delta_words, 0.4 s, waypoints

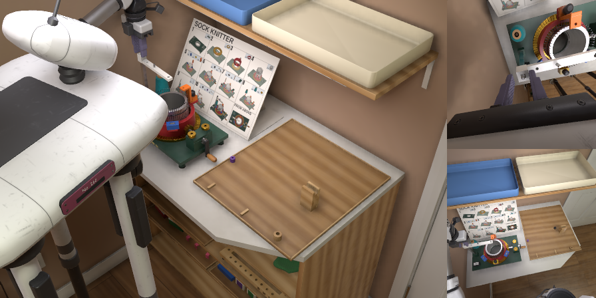R -298 906 1543, -1 100 -1, 67 0 -74, 29. Base. Camera 1179, -1 66 75, 100 2 0

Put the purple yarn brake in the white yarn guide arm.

R right 2 up 27 near 11 cw 5 B500500500
